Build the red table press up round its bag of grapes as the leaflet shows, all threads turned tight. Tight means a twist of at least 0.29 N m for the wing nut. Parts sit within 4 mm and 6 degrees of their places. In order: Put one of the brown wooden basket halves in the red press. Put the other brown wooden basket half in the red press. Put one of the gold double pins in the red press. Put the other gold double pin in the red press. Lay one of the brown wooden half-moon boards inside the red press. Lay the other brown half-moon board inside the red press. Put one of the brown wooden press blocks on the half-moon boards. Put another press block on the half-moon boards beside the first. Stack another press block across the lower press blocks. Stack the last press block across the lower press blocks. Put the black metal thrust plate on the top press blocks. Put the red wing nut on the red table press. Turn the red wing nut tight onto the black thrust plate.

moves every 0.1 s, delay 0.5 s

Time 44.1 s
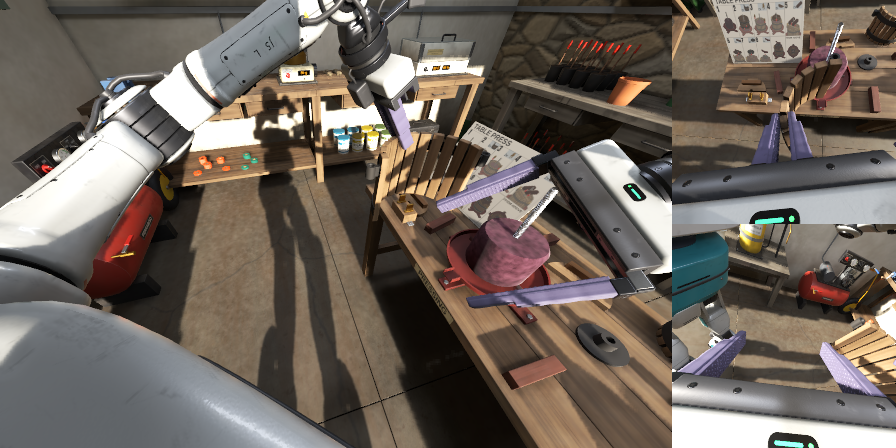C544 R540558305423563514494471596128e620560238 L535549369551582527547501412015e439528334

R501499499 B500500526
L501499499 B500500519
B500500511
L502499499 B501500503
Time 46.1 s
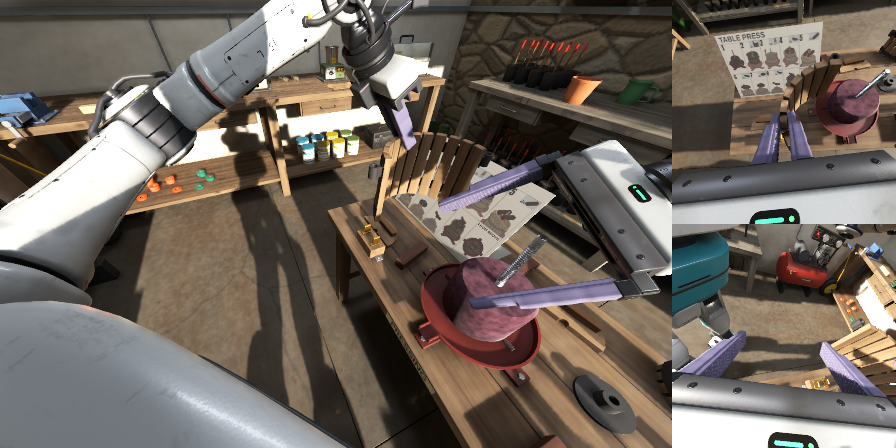C544 R540558305423562514494471596128e617559240 L536549369551582527547501412015e433528327

B516499482
R498499499 L497497499
hold
hold
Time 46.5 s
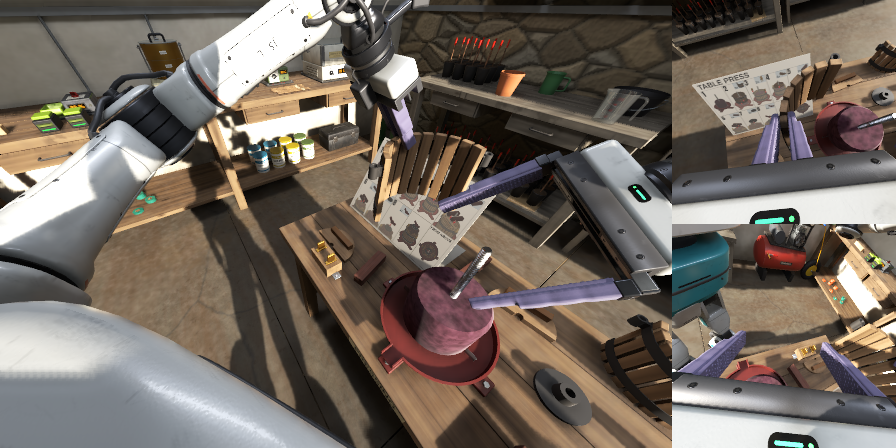C544 R540558305423562514494471596128e618559240 L536549369551582527547501412015e434528329

hold
hold
hold
hold
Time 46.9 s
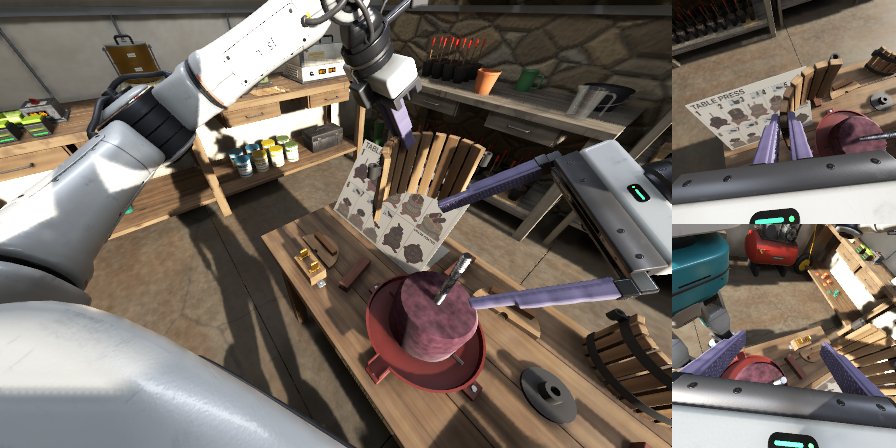C544 R540558305423562514494471596128e619560240 L535549369551582528547501412015e436528332

R514501502499504499492 L506501494500505499500
R530502505498509498476 L514505489500510499500
R543503506497513497500 L520507485500514500500
R550504506496515496462 L523507482500516500500
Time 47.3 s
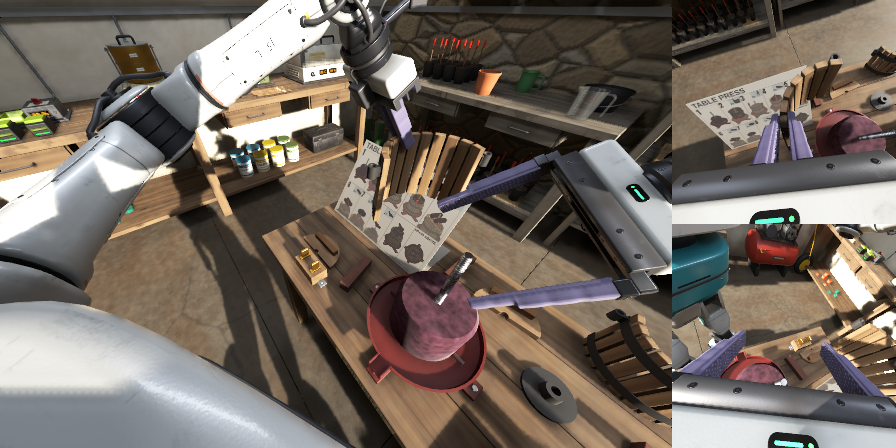C544 R540558305423562514494471596128e619559241 L535549369551582528547501412015e436528332

R553506505496516496500 L523507481499517499500
R554508503496517496486 L523508481499518499500
R553511500495518496500 L523508481500518499500
R552513497494518496487 L523507480500518500500
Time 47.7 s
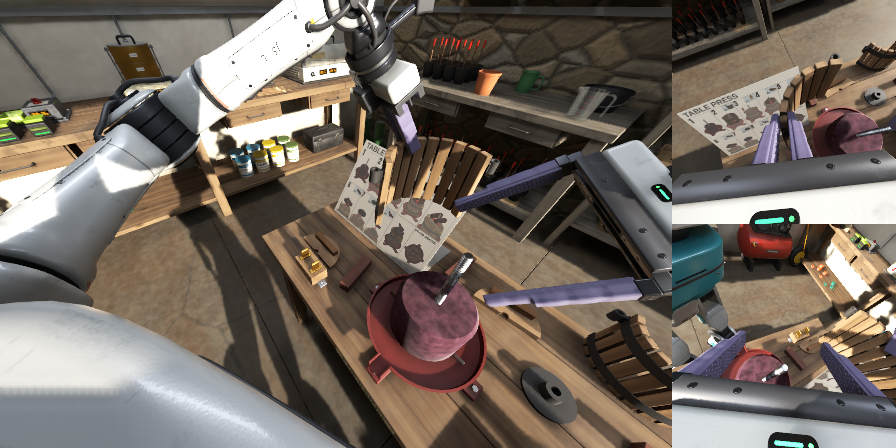C544 R549558307426564520502473596122e621559237 L539551366554581522538501407015e438529332

R551515495494517497500 L523508480500518500500
R552518493495517497489 L523509480499518499500
R551520491495517497500 L523509481499517499500
R550522488494516498492 L523509481500517500500
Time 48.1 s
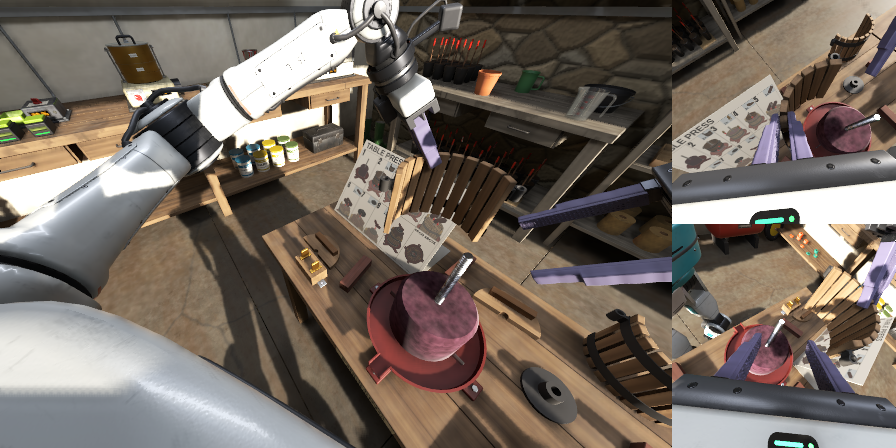C544 R572562309437570533525478594077e626555226 L549555358557582507512500401015e445532333

R548524487494516498500 L522510481500518500500
R547525486494516498500 L521511481500518500500
R545526484495516499500 L521512482500517500500
R544528483495515499497 L520515482500517500500
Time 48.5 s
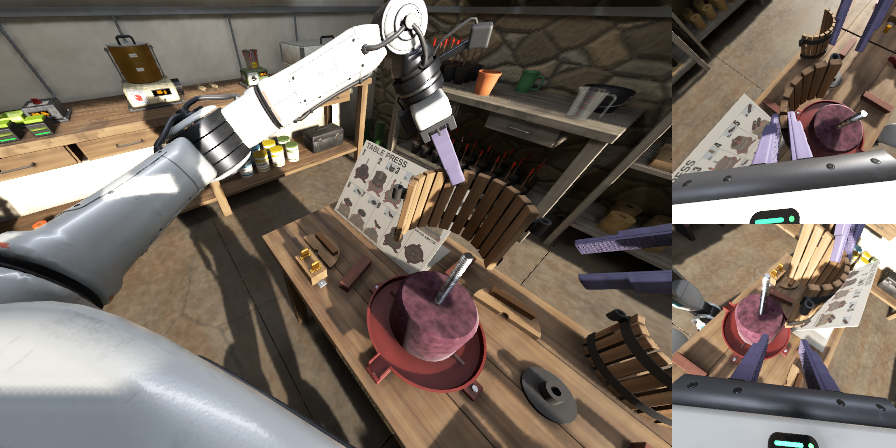C544 R594569307450576542548484586053e629553213 L560559350557582490484500401015e455534332

R543529482495514499500 L516524483500515500500
R542530481495514500500 L510533485499512500500
R540531480495514500500 L502539489499506500500
R539531479495514500500 L496540493
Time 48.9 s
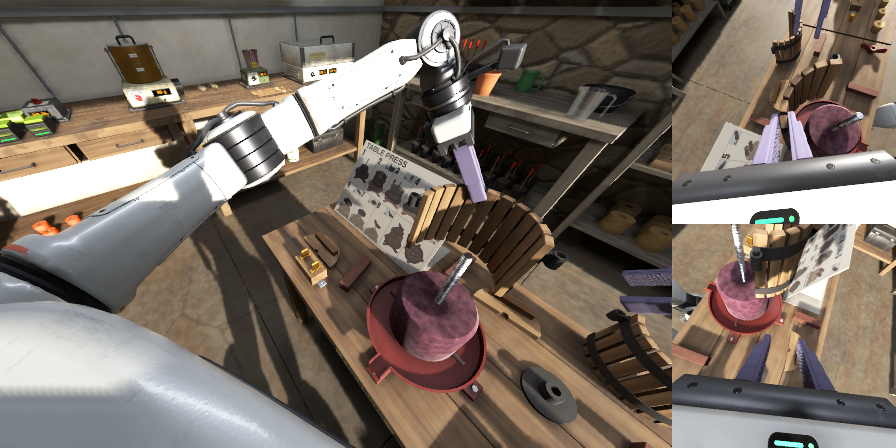C544 R616579301462580546567490574045e630550202 L569564342552582476458500409015e468534329

R537531480495513500500 L492541495
R535530481496513501500 L492540495
R529525484496511501500 L494535495499501500500
R521518487497507500500 L495526496
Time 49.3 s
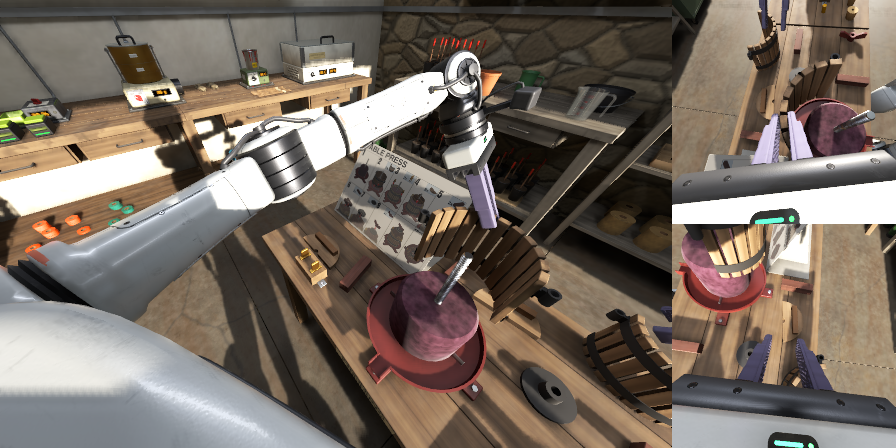C543 R634592293472584547581495558042e629547192 L576576335546582465440500420015e480537324

R511509493499504499500 L497513498
hold
R500500500
hold
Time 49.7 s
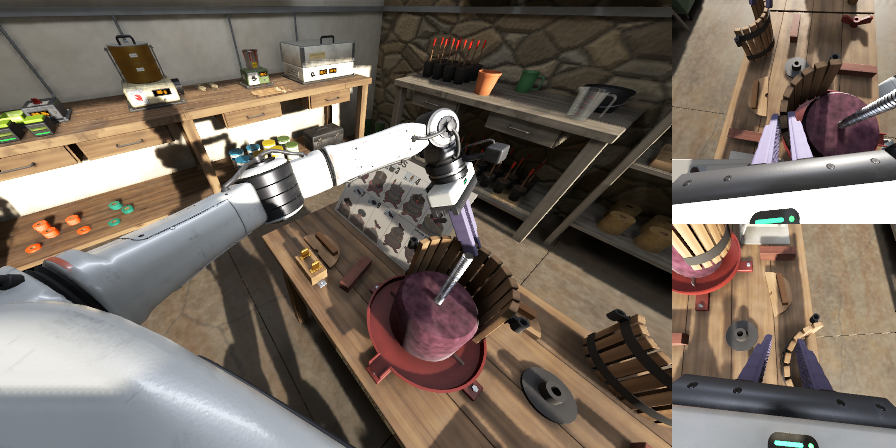C544 R650606285480587546591500541042e629546188 L573595333546582466440500420015e475548325

hold
hold
hold
R500499500 L499498499
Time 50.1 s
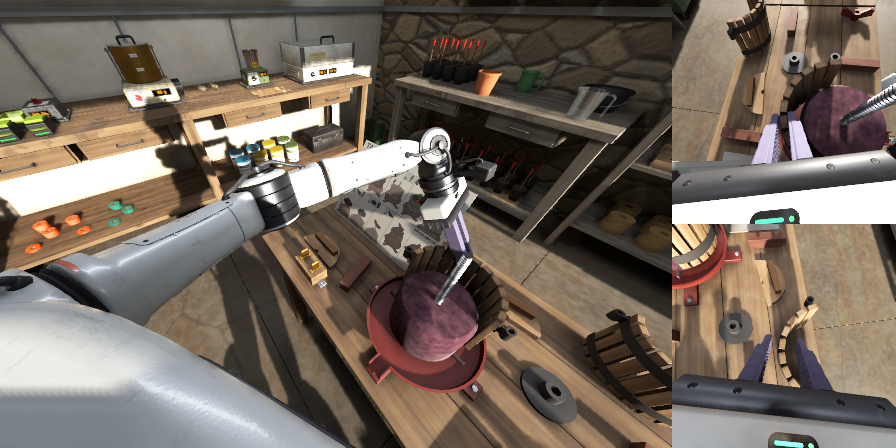C543 R654609283482587545593500536042e628546187 L572600332546582465440500420015e473552325

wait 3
R499507501500500500496 L497503498499500501500
R498514503500500500492 L494508496
R498517503 L493510495
R498517503500500500489 L494509496
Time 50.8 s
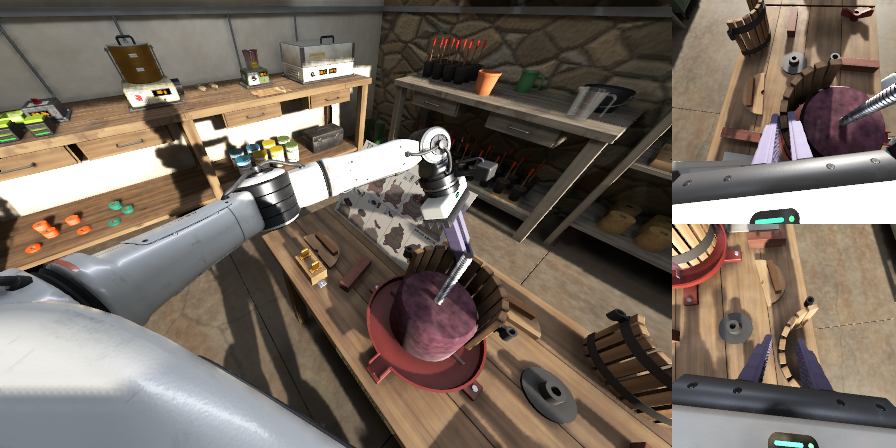C543 R654609283483587545593500537042e628546187 L572600332546582465440500420015e473552325

R498516503 L495509495
R499513503 L495509496
R499507502
L499500499
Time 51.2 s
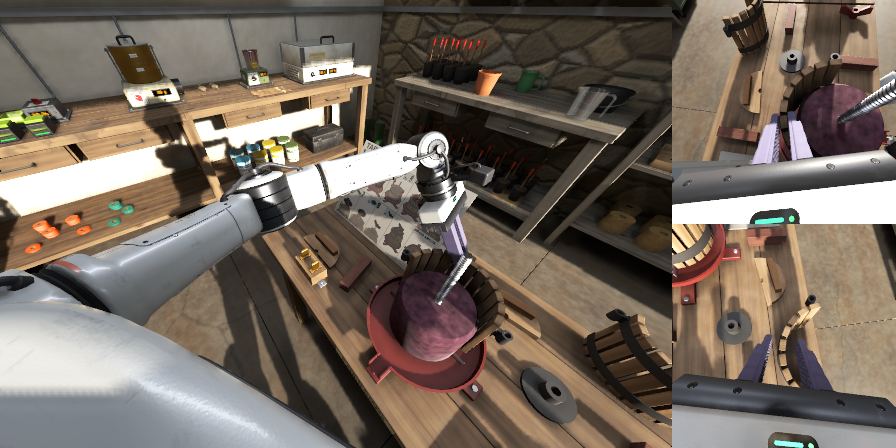C543 R654613284483587545593500537040e628547188 L571602331545582465440499420015e472553325

L499500500500500501500
R500500499499500500470 L500501499501500500511
hold
L500501500500500501500
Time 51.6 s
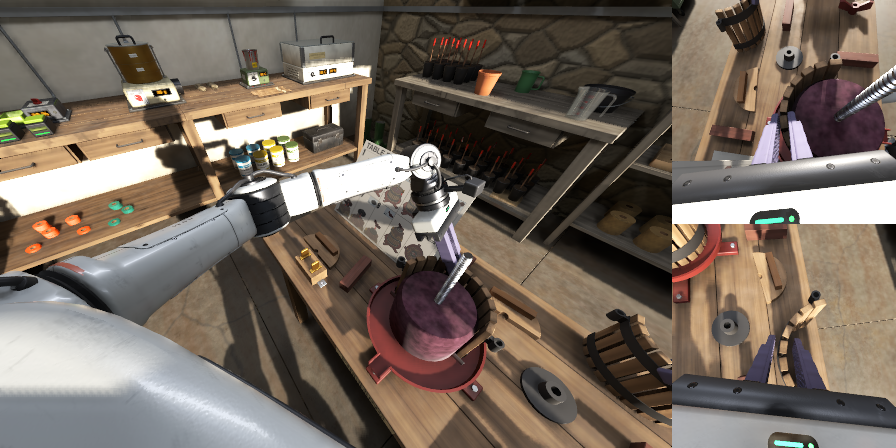C543 R653619285482587545593500537031e628550189 L569606329545582465440499420015e469557326

hold
hold
hold
hold
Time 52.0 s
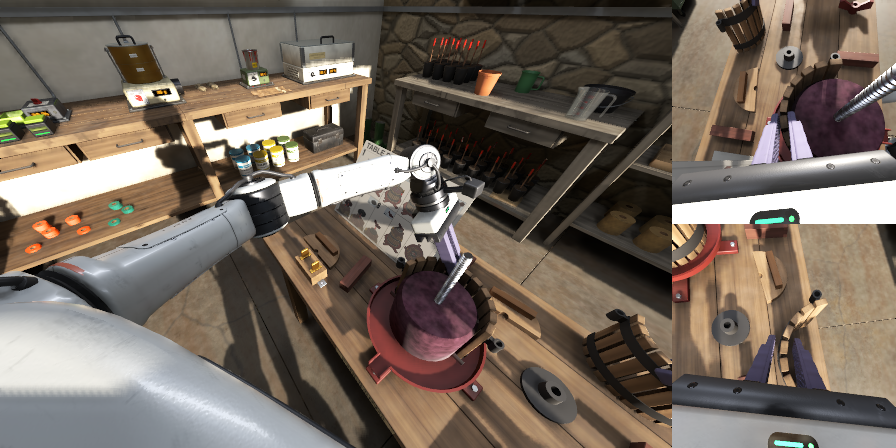C543 R653619285482588544593500537031e628550190 L569606329545582466440500420015e468557326

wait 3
L499501501
hold
hold
R500486501 L498489502
R497473501 L495477504
R487464502 L491468505500498500500
R473464502 L485470507500496500503
R462467504 L473481511500491499500
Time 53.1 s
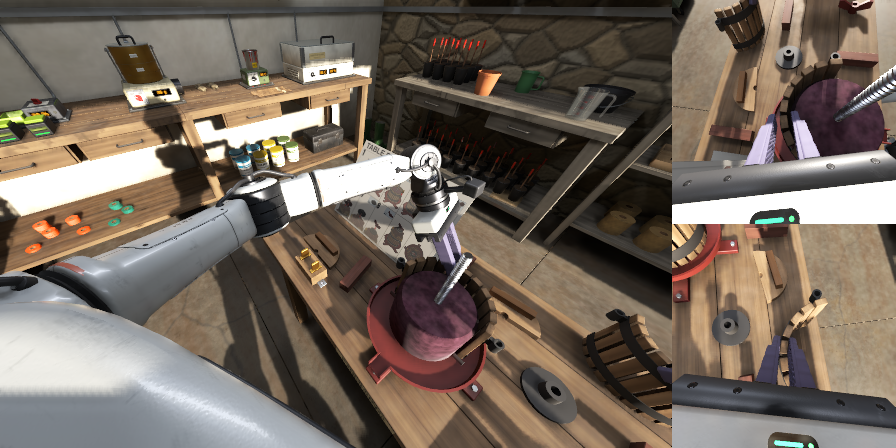C543 R653619285482588544593500536014e628550190 L569606329545582465440499420026e468557326

R455470505 L462495515500485499500
R452472504 L457504517500482500500
R453472503 L457506516499482500504
R454472501 L458509515499483500500
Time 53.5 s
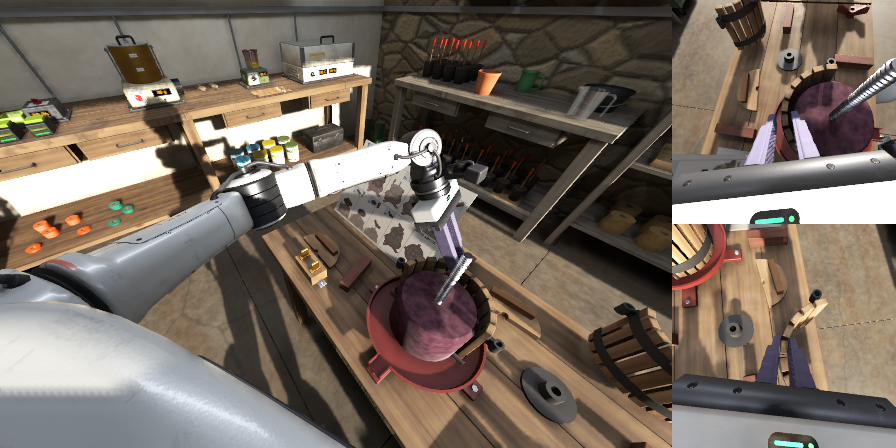C543 R650611285482588544593501536014e628547188 L566598331545583466441499419026e466553327

R454470501501499500500 L458511516500483500500
R454470498 L457513517500483500500
R455469497 L456515517500483500500
R456469495 L456517517500482500500
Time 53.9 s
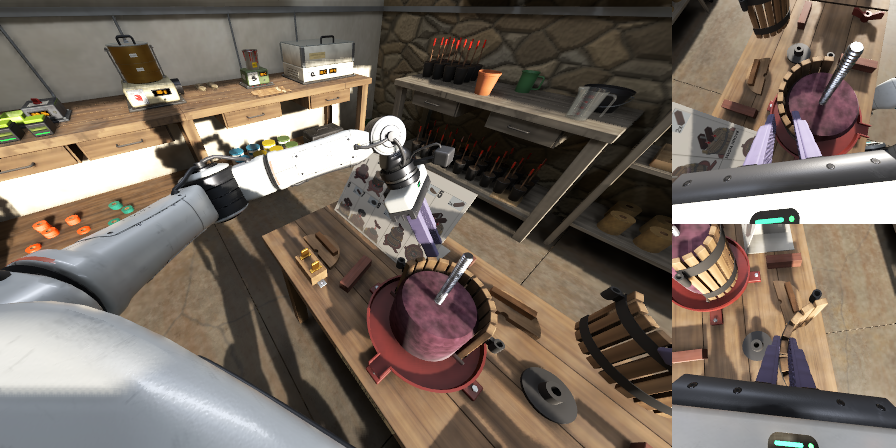C544 R632597287483588544593500536014e628540183 L552594337551582476458500409029e447554331

R456469494 L455519518500482500503
R456469492 L455520518500483500500
R456469491e506509525 L455521517500483500500
R455470489 L455522516500482500500
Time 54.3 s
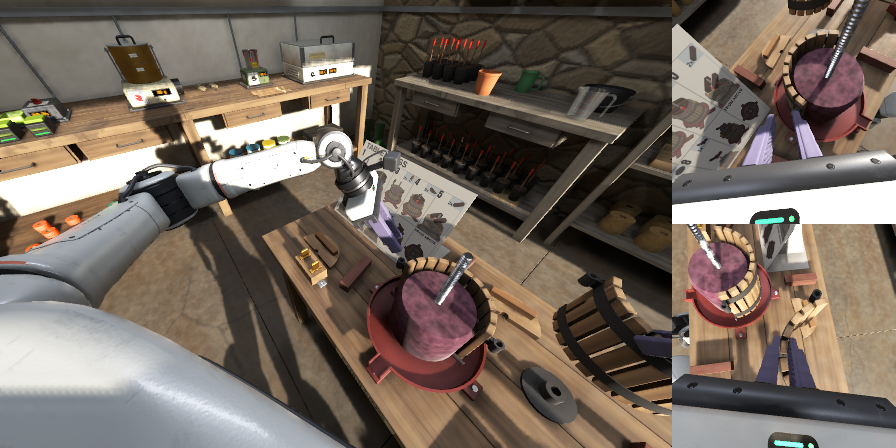C543 R612585286483588545593500537014e628537182 L533599344556582491483500401030e425556328

R455470489 L456522516500482500500
R454472489 L456522517500483500500
R452476491 L456523517500483500500
R449483495 L457523516500483500500
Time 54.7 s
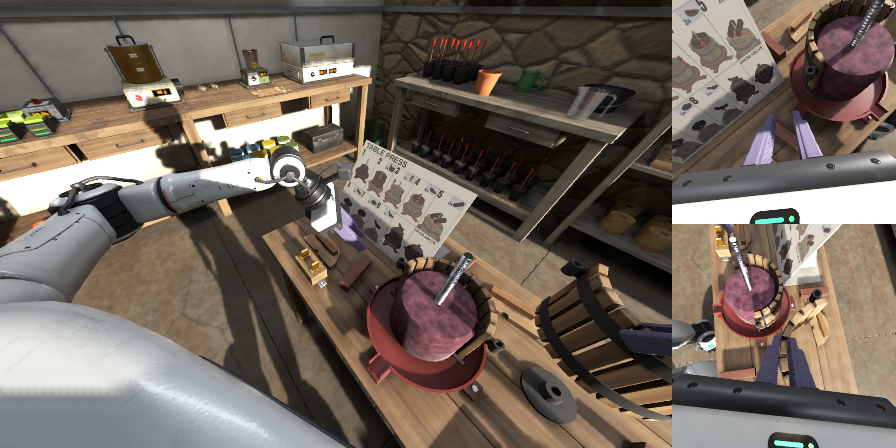C543 R593572283483588545593500536014e629540187 L514607351557582506510500401030e405557319

R447489501e491471563 L458522515500484500500
R448499510500500500500e483471562 L465518513500487500500
R450507517e476481563 L475513509500490500500
R454515524e473494558 L487507505
